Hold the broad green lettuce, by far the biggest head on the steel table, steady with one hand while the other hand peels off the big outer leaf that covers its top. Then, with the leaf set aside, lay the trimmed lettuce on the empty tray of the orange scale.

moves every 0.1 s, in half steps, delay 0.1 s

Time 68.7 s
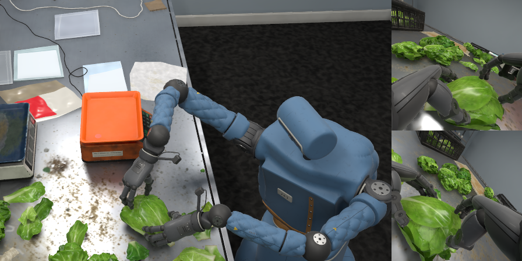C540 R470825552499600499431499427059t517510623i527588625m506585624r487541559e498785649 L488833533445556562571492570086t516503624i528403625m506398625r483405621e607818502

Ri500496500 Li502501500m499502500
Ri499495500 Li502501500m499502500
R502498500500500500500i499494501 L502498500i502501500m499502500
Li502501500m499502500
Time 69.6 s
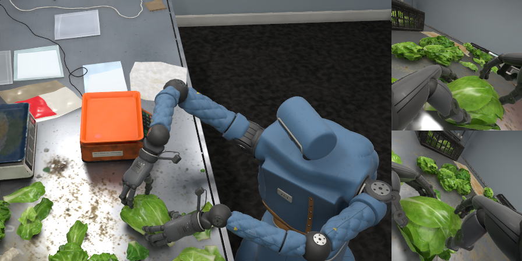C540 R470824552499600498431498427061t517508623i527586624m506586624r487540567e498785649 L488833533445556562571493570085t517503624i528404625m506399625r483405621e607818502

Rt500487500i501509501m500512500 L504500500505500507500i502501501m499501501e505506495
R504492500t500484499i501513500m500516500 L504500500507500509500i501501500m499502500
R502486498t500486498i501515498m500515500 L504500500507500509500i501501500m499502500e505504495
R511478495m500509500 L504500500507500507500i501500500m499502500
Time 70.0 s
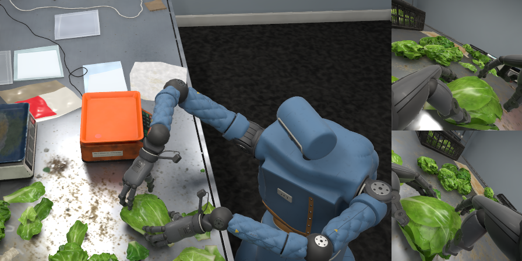C540 R470824552500600499431499427090t517493623i528598625m506601625r487540567e498785649 L488833533443551564572493569084t517502624i528404625m506398625r483405621e608819501

R521474491502500500500i501506499 L504498500507500507500i501500500m499502500e502502496
R529478479508502503500t500498500 L504498502505500507500t500497500i500501500
R532488468511504507500 L504498500503500506500e500498498
R537496464515504508500 L504498500503500504500i500501500e500498500
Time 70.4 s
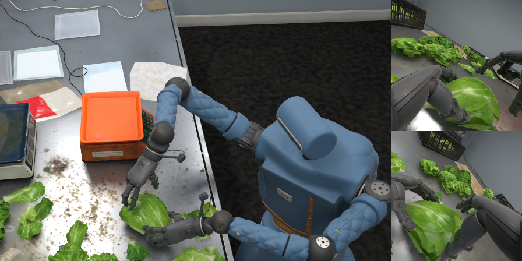C540 R474819549498600503431501428096t517487622i529605624m506607625r487540567e500780645 L488833533440545566572493569083t517501624i528404625m506398625r483405621e610819500

R537500464517504508500 Lt499497500i500501500r500501500
R532508468515502506500 Lt499497500i500501500
R527516475513502506500 Li500501500m500503500r500501500
R516522486 Lt500497500i500501500r500501500
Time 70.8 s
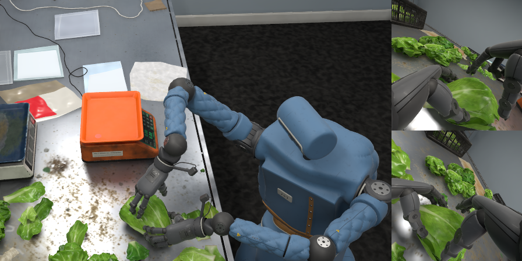C540 R481821542493599514429505430096t517487622i529605624m506607625r487540567e504772633 L488833533440544567572493569081t517500624i528406625m506399625r483405621e610818499

R509524495 Li500501500r500502500
R504516500500500500500 Lt500496500i500502500
Lm500503500
Lm500504501r500501500
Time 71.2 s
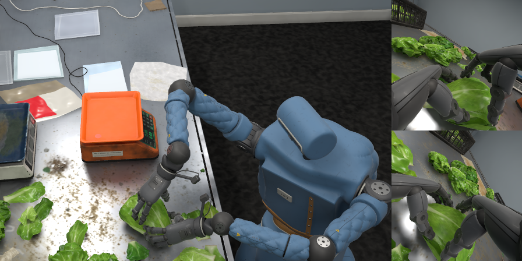C540 R482825541492598517428506430096t517487622i529605624m506607625r487540567e504772630 L488833533440544567572493569079t517499624i528407625m506399624r483407621e610818499

Lt500495501m500505501r500502500
Li500502500
Lt500495500
hold
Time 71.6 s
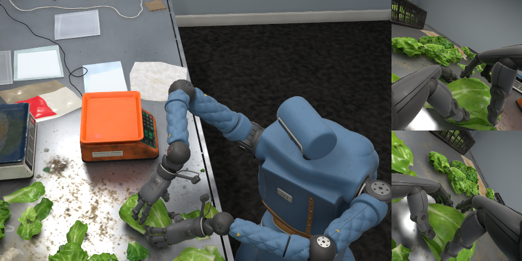C540 R482825541492598517429506430096t517487622i529605624m506607625r487540567e504771630 L488833533440544567572493569077t517499624i528408625m506402625r483409621e610818499

hold
hold
R502498502498504502500t500502501i500498501m500499500
R504500502496506501500t500505502i500495501m500495500 Lt499495500i500503500r500502500
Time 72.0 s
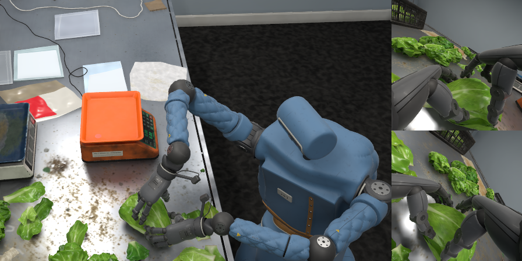C540 R482825541492598517429506430096t517487622i529605624m506607625r487540567e504772630 L488833533440544567572493569076t517497623i528408625m506403625r483409621e610818499

R504500500496506501500
R504498500496506501500t500505501i500501500m500495500
R504498500498504502500t500506501m500495500 Lm500503499
Rt500506500m500495500
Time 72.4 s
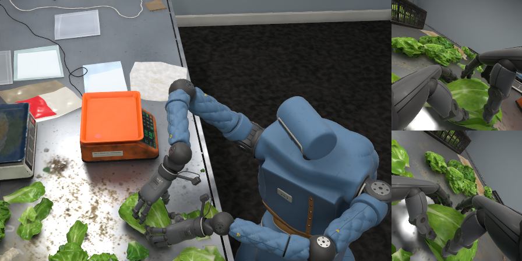C540 R483826541492599514425503434092t517493624i529603624m506601625r487540567e504771630 L488833533440544567572493569074t516497623i528409625m506403625r484411621e610818499

Rt500505500m500501500 Lt501495501i500502500m500503500r500501500
Rt500503500
Rt500504500m500501500
Rt500504500
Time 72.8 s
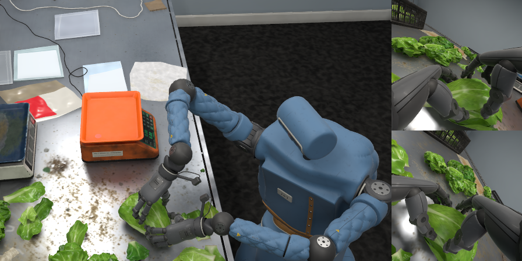C540 R483826541491599514425503434085t517501624i529604624m506601624r487540567e504771630 L488833533440544567572493569072t517496624i528410625m506405625r484411621e610818499

Rt500504500
Rt500504500
Ri500497501m500497500
Rt500505500i500495501m500496500r500500498
Rt500506500i500494501m500495500r500500497
Rt500507500i500494501m500495500
Rt501509500i500494501m500494500r500500498
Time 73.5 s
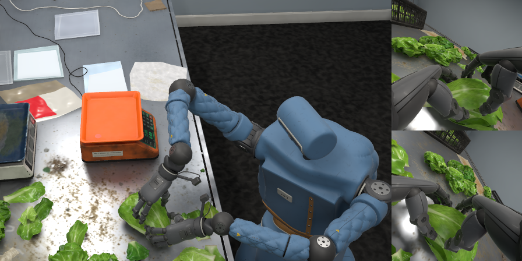C540 R482826541491599514425503434080t517504624i529601625m506599624r487540564e504771630 L488833533440544567572493569072t517496624i528410625m506405625r484411621e610818499

R504494502t501509500i500494501m500494501r500501498 Lt500495500i500502500
R504492502r500501498
R502488502i500494501
R502484502 Lt499495500i500502500m500502500r500501500
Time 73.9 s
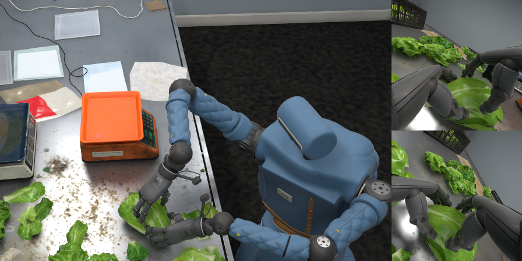C540 R483825541491599514425503434076t517506624i529600624m506596625r487541562e504771630 L488833533440544567572493569070t517494624i527411625m506405625r484411621e610818499

R500480502498500500500t501510500i499492501m500496500r500500499
R500476504496500498500t500509500i499492501m500495500 Lm500503500r500502500
R497472506495500495500t500508499i499493500m500494499r500500499 Lt500496500i500501500
R497470508495500495500t500508499i500493500m500494499r500500499
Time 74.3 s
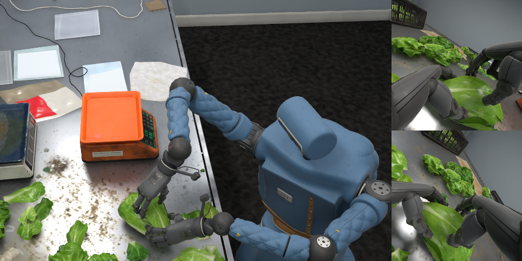C540 R482821541493599512425503434058t517517624i528592625m506590625r487541561e505771631 L488833533440544567572493569067t516493624i527413625m506406625r484413621e610818499

R497478508497500496500t500509499i500493500m500494500r500500498 Lt501496500i500501500m500503500r500501500
Rt500509499i500493500m500493500r500501498 Li500501500
Rt500509498i499493499m500493499 Lt500496500m500503500r500501500
Rt500510498i499492499m500493499r500501499 Lt500495500i500501500m500504500r500501500
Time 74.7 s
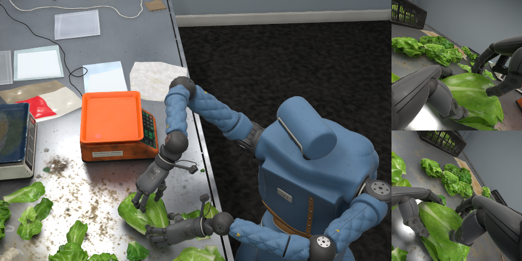C540 R481818542496599510425503434039t518527622i527584625m506582624r487542559e504771634 L488833533440544567572494569065t517492624i527414625m506407625r484414621e610818499

Rt501510498i499492499m500492499r500500499 Li500501500
Rt501510498i499491499m500493499r500500499 Li500502500
R502496502500500498500t501509498i499491499m500493499r500500499 Li500501500
R502494502502500496500t500505500m500496500r500501499
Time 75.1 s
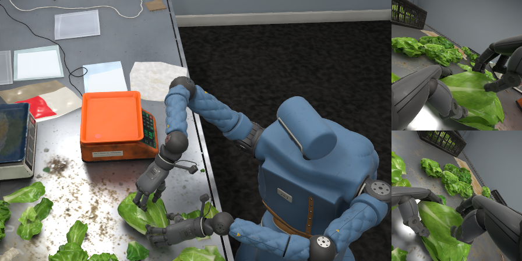C540 R481818542496599510425503434022t518536621i526577624m506572623r487542558e505771634 L488833533440544567572494569063t516491624i527415625m506408625r484414621e610818499

R501490504505500495500t500499501i500496500m500500501r500501499 L504496500
R500488504507500493500m500501501
R499486506509500491500t500501500i500497500m500500501 Lt501495500i500501500m500503500
R499484506511500489500m500499500 Lr500501500
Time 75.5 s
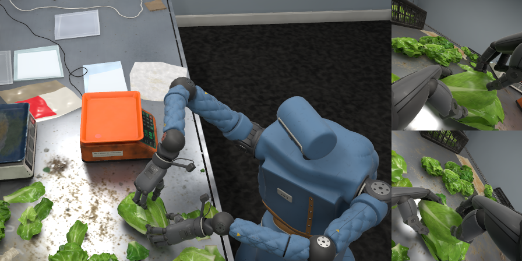C540 R481816543501599514425510434020t518536622i526573624m506571624r486543557e505771632 L488833533440544567572494569062t516490624i527415625m506409625r484414621e610818499

R499482506511500489500i500498500 Lt501495500i500502500
R497484506509500489500t500502500i500498500m500498500 Lm500503500
R497484506509500489500t499493502i500501501m500501501r500499502 Lt501496500i500502500
R500486504509500491500t499497502i500497501m500497501r500497510 Lm500503500r500501500
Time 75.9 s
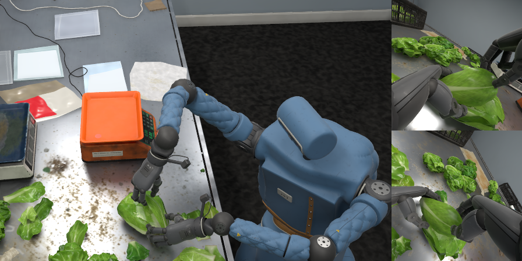C540 R480814545509597522427522436016t518537622i526571624m506569624r486543557e505770629 L488833533440544567572494569057t517488624i527417625m506410625r484415621e610818499

Rt499499501i500496500m500496500 Lt500496500m500503500
Ri499494500m500495500 Li500501500m500503500
R504496502500500500500t500503500i499494500m500495500 Lm500503500
Rt500503500i500495500m500495500 Li500502500
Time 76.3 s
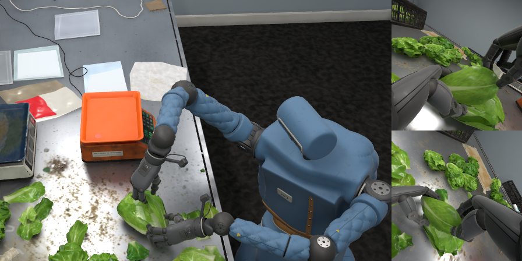C540 R480812545512596525427526436015t517535623i525567625m506565624r487540566e506770626 L488833533440544567572494569055t517486624i527419625m506411625r484416621e610818499

Ri499494500m500495500 Lt500496499r500501500
Rt500503500i499494500m500495500 Lm500503499
Rt500503500i499494500m500495500 Li500501500m500504500
Rt500503500i499494499m500495500 L504496500t500496500i500502500m500504500
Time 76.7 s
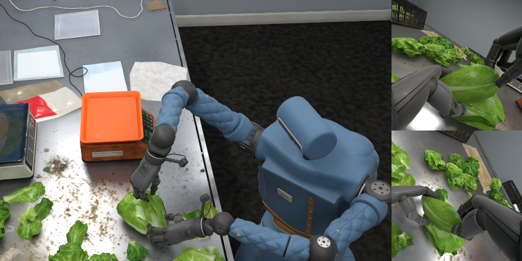C540 R480812545513596525427526436004t517538623i525559625m506559625r487540567e506770626 L488833533440544567572494569051t517484623i527420625m506412625r484416621e610818499

Rt500500501i499494500m500495500
Rt500501500i500499500m500499500 Lt500496500m500504500
Rt501509497i500497499m500497498r500500499 Lt500496500i500502500
R500492504498500500500t502517493i500495497m500495496r500500497 Lm500504500
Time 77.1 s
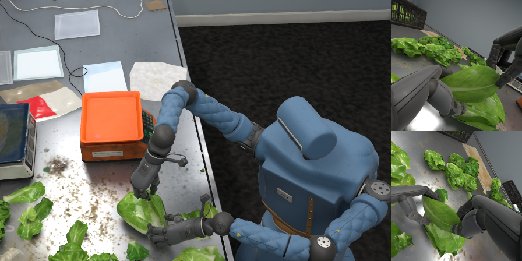C540 R480812545513596525427526436001t516538624i524555625m506556625r487540567e506770626 L488833533440544567572494569048t517483623i526422625m506415625r484416621e610818499

R497486508t503519492i499492496m500492495 Lt500496500r500501500
R494478513496500498500t503517493r500500497 Lt500496500i500502500
R492470517495500495500i499491497m500491497r500500497 L504498502t500496499m500503499
R487466521493500493500r500500497 Lt500496499m500503499
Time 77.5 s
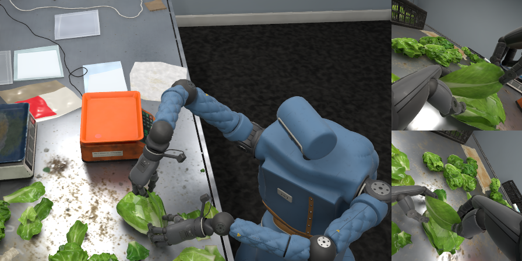C540 R479809547514596523428526436000t517541623i524555624m506556624r487540563e505770628 L488833533440544567572494569043t517480624i526424625m506417625r484417621e610818499

R487464523493500493500t502516494r500500497 Li500502500m500503500r500501500
R487464523493500493500 Lt500497500m500503500
R489464523493500495500r500501497 Lm500502500
R490470519495500495500 Lt500497500
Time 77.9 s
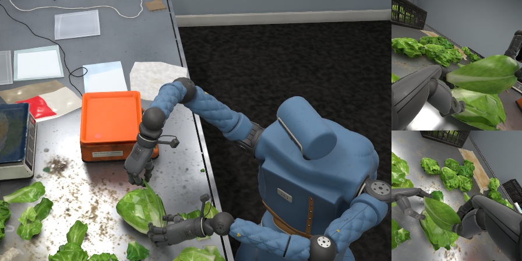C540 R476803551519597518429526434000t516540623i524555624m506555624r487540560e505771632 L488833533440544567572494569039t517478623i526426625m506418625r484418621e611818499

R494476513497500496500 Lr500501500
R499486506t503517493m500493496r500501499
hold
Lt500497500i500502500m500503500
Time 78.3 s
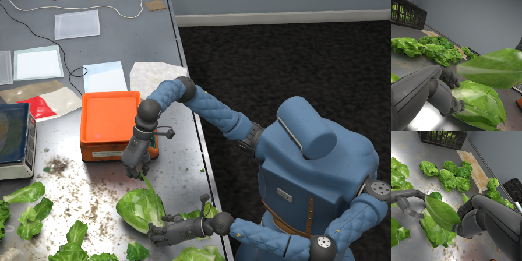C540 R474799554522596515430526434000t517540623i524555625m506554624r487542557e505771633 L488833533440544567572493569037t517476623i526426625m506419625r484419621e611818499

Lr500501500
R503496504 Lt500498500i500501500
R511498522498500498500 Lt500500499i500499500m500500499r500500499
R521498545499498494500 Lt500501500i500498500m500498500r500499500
R530496566497496490500 Lt500502500i500497500m500497500r500498500
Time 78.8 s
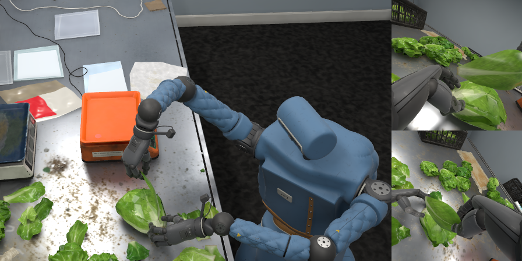C540 R475799555522596515430527434000t517541623i524555625m506554624r487542557e504771635 L488833533440544567572493569035t517475623i526428625m506420625r484419621e610818499

R537496577498494488500 Lt500503500i500497500m500497500r500497501
R538498583498494486500 Lt500504500i500497500m500497500r500496500
R540500586500494484500 Lt500509500i501493500m500494500r499494500
R540508584500494484500 Lt500515501i501488500m500490500r499490500
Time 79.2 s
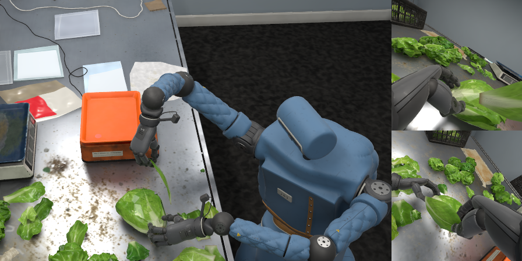C540 R482799571530594514435531430000t517541623i524555625m506554624r487542557e503777651 L488833533440544567572493569042t517478623i526424625m506416625r484416621e610818499

R539518579500492486500 Lt500518501i501485500m500486500r499487500
R534542569500490486500 Lt500519500i502483500m500484500r499487500
R530564554502488486500 Lt500519499i501487501m500487500r499488500
R524576537503488488500 Lt500515498i501491500r499491500
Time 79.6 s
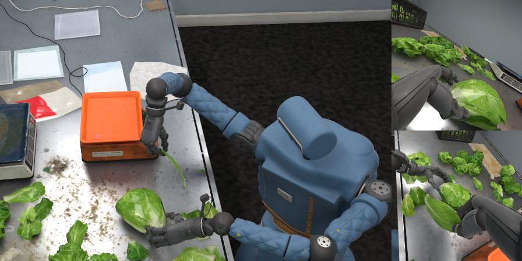C540 R490804588539591515443537427000t517541623i524555625m506554624r487542557e502790665 L488833533440544567572493569078t517498624i528407625m506401625r483402621e610818499

R519576527501490490500 L502496502i501492498
R514572516501494494500 L495494507
R507566509 L488494515i500497499
R505556505500498498500 L488494517
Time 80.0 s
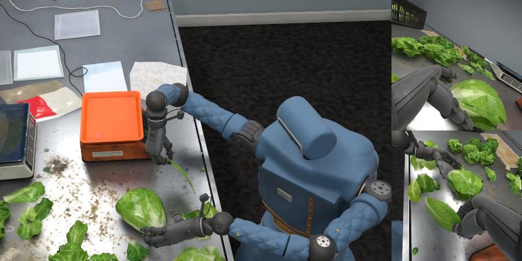C540 R494821594544588519451541423000t517541623i524555625m506554624r487542557e500806671 L487833533440544567572493569096t517512622i529395624m506394625r482393621e610818500

R504546502 L488494515
R502536500 L488492513
R502526500 L491492511
R504512500 L497494508
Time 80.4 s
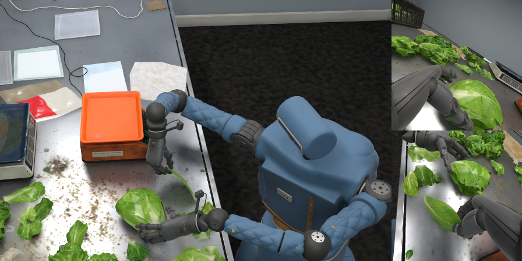C540 R494832595545587519452542423000t517541623i524555624m506555624r487542557e500814673 L484832536440544567572493569096t517513622i529394623m506394625r482393621e606818504

R504502500
hold
hold
hold
hold
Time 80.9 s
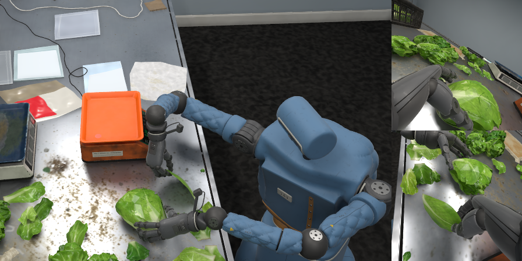C540 R494834595545587519452542423000t517541623i524554624m506555624r487542557e500815673 L483832537440544567572493569096t517513622i529394623m506394625r482393621e606818505

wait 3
Rt502515494i500495498m500494497r500501499
Rt500501500i501509503m500502501r500498504
Rt499477504i503531504m500517504r501495525
Rt500455501i504539501m500539502r500518556
Rt502458499i504536496m500541500r496554559
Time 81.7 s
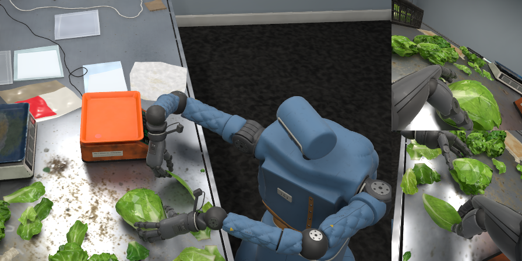C540 R494834595545587519452542423011t516536625i525567628m506560626r487538565e500815673 L483832537440544567572493569096t517513622i529394623m506394625r482393621e606818505

Rt501470496i502521496r495567535
Rt500483496i502515496m500513498
Rm500509498
Rr499507498
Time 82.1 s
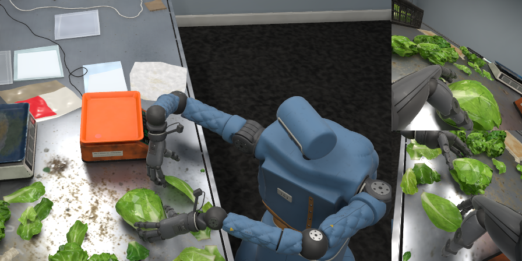C540 R494834595545587519452542423094t517491623i529603625m506601626r483600623e500815673 L483832537440544567572493569096t517513622i529394623m506394625r482393621e606818505

hold
hold
hold
hold
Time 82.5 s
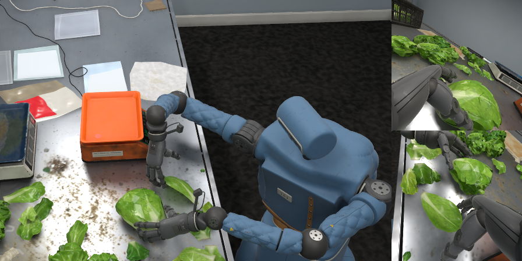C540 R494834595545587519452542423096t517487622i529606623m506607625r482607621e500815673 L483832537440544567572493569096t517513622i529394623m506394625r482393621e606818505

hold
hold
hold
hold
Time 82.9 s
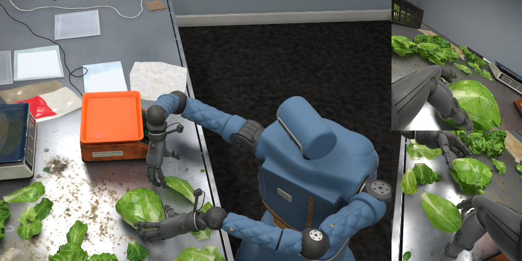C540 R494834595545587519452542423096t517487622i529606623m506607625r482607621e500815673 L483832537440544567572493569096t517513622i529394623m506394625r482393621e606818505

hold
hold
hold
hold
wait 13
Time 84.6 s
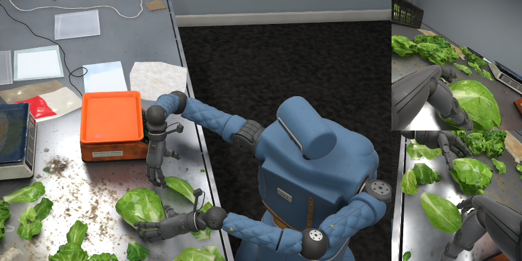C540 R494834595545587519452542423096t517487622i529606623m506607625r482607621e500815673 L483832537440544567572493569096t517513622i529394623m506394625r482393621e606818505

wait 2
R498498498 L503498508
R493496495 L504498517
R489494493 L510498515
R489490493 L519496508
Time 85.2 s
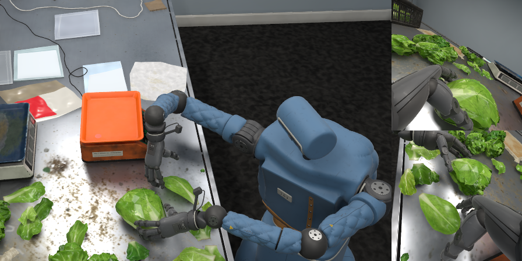C540 R492834594545587519452542423096t517487622i529606623m506607625r482607621e499814673 L483832539440544567572493569096t517513622i529394623m506393625r482393621e605818505

R495470493502500502500 L524496505
R502448496503500504500 L523498507
R504424497503500506500e499444478 L523498507e512498487
R503410494503500506500 L523498507
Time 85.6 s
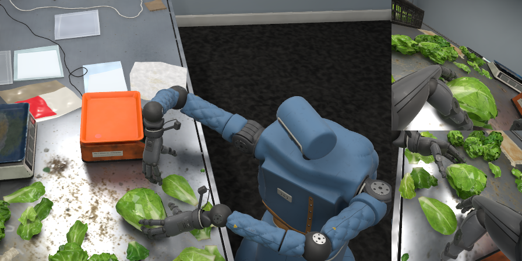C540 R491827593543588521451542424096t517487622i529606623m506607625r482607621e499807671 L487832540440544567572494569096t517513622i529394623m506392624r482393621e608818502

R498404484505500507500 L522498505
R492404471505498509500 L518498504m500502500
R478424451505498509500 L508498501m500503500
R462450431505500507500 L500498498
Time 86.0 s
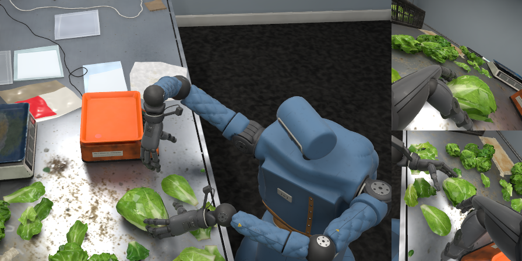C540 R489807588538589524450542425096t517487622i529606623m506607625r482607621e501791664 L490832541440544567572494569096t517513622i529394623m506392624r482393621e610818499

R452476417505500505500 L498498500
R450492415505500505500
R454498420504500502500 L502496500
R457498426504500502500
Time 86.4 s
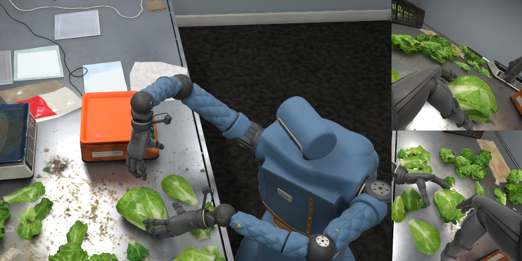C540 R478803570535589528448544426096t517487622i529606623m506607625r482607621e502776645 L490832541440544567572493569096t517513622i529394623m506394624r482393621e610818500

R462498437503500504500 Lm500500501
R468498446 Lm500499500
R473498454502500502500
R478498463502500502500
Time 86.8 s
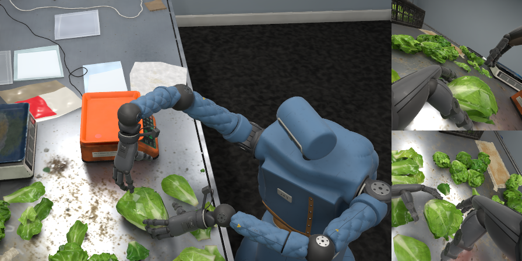C540 R470803557534589530448545427096t517487622i529606623m506607625r482607621e503773625 L489832540440544567572493569096t517513622i529394623m506394625r482393621e610818500

R491498479
hold
hold
hold
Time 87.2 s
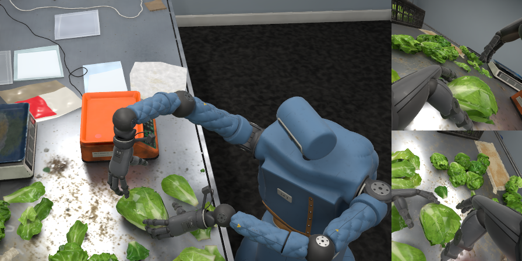C540 R467803553533589531448545428096t517487622i529606623m506607625r482607621e504774617 L489832540440544567572493569096t517513622i529394623m506393624r482393621e610818500

hold
hold
hold
hold
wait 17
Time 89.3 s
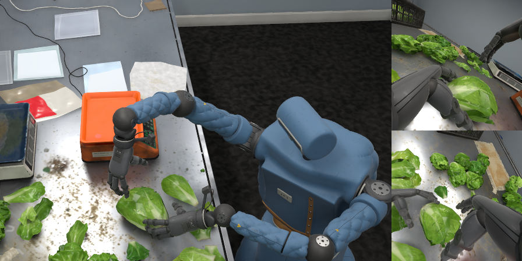C540 R467803553533589531448545428096t517487622i529606623m506607625r482607621e504774617 L489832540440544567572493569096t517513622i529394623m506393624r482393621e610818500

hold
hold
hold
hold
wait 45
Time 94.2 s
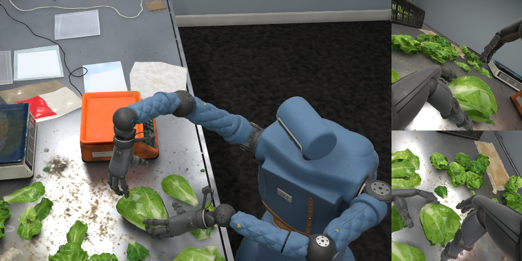C540 R467803553533589531448545428096t517487622i529606623m506607625r482607621e504774617 L489832540440544567572493569096t517513622i529394623m506393624r482393621e610818500

R496504518495506509500t500509502i500498501m500498500r500498500
R488514535488510519500t500512502i499493501m500492500r501492500
R482518546481512522500i499489501m500488500r501488500
R482520546481512524500t500506500i499494500m500488500r501489500
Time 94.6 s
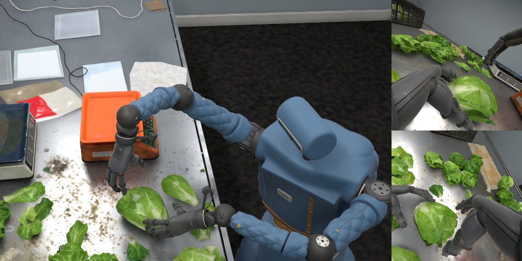C540 R465805557527593524441536428088t517496623i528600625m506602625r483601621e503774626 L489832541440544567572493569096t517513622i529394623m506393624r482393621e610818500

R482522546481512526500t500503500i500495500m500495500r500495500e486534593
R484520546481512526500t500502500i500498500m500499500r500498500
R484520548481514526500i500497500m500499500r500499500
R484526546481514524500
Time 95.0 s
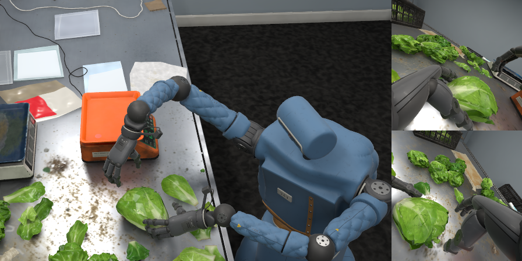C540 R460810566512599510430516430077t517501624i528594625m506594625r483594621e500780648 L489832540440544567572493569096t517513622i529394623m506393624r482393621e610818500

R487542539483510520500
R490558529488508517500
R496566516
R501566504
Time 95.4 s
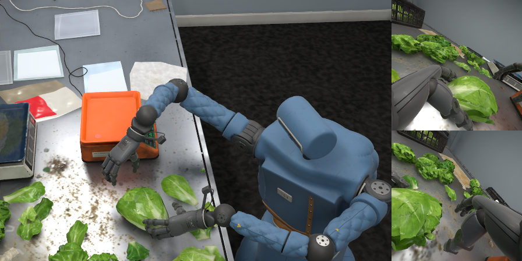C540 R456822574496600496423495436075t517501624i528592625m506593625r483593621e499794663 L489832541440544567572493569096t517513622i529394623m506393624r482393621e610818500

R507558495500500500500
R511544489
R518522484
R521506478500498500500
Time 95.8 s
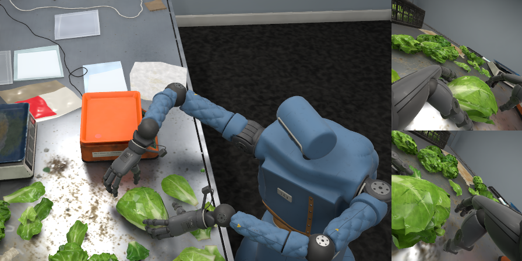C540 R457834572496600496423494436075t517501624i528592625m506593625r483593621e498800665 L489832540440544567572493569096t517513622i529394623m506393624r482393621e610818500

R515498476500492500500 L504496497
R505496474500486500500 L503498492
R499494476500484500500 L503498490
R499494476500484500500 L503498492
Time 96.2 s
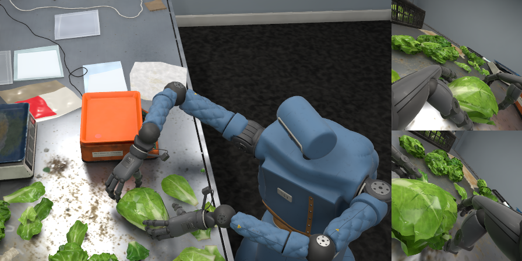C540 R459834567496600496428495431075t517501624i528592625m506593625r483593621e498797662 L489832539440544567572493569096t517513622i529394623m506393624r482393621e610818500

R501496476500482502500 L503498492
R501496478498482502500 L505498493
R498496480498484500500 L505498493
R498494482500486500500 L503498494
